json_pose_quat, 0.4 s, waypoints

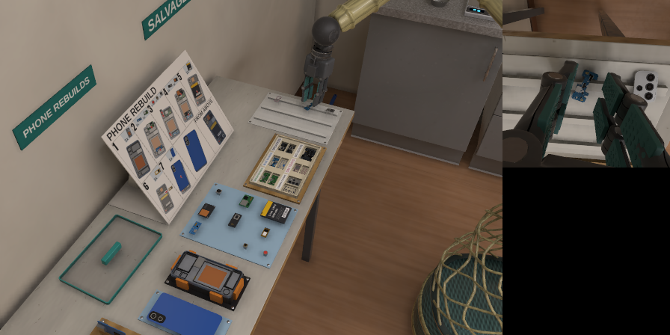R 789 -247 894, 8 14 -99, -90 44 -1, 30. Base. Camera 719 1119 1904, 14 -70 -70, -98 -20 0
{"arm": {"position": [0.789, -0.247, 0.894], "rotation": [0.069, -0.528, 0.846, 0.038], "gripper": 0.030}, "base": [0.000, 0.000, 0.000]}

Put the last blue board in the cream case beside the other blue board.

{"arm": {"position": [0.789, -0.246, 0.877], "rotation": [0.068, -0.529, 0.845, 0.039], "gripper": 0.031}}
